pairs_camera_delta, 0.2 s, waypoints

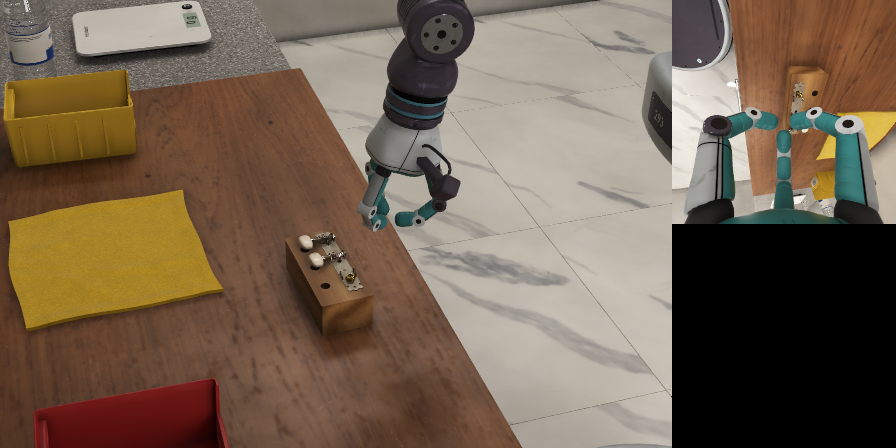R 53 -2 1138, -17 82 55, -98 -21 0, 14, tips 0 -14 111, 12 7 111, -12 7 111. Camera 762, -1 -82 -57

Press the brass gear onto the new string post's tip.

position x=+2 y=-3 z=-2 rotation rx=-0.1 ry=-0.1 rz=+0.1 grip=-1 thumb thumb_x=+0 thumb_y=+1 thumb_z=+0 index index_x=+0 index_y=+0 index_z=+0 middle middle_x=+0 middle_y=+0 middle_z=+0
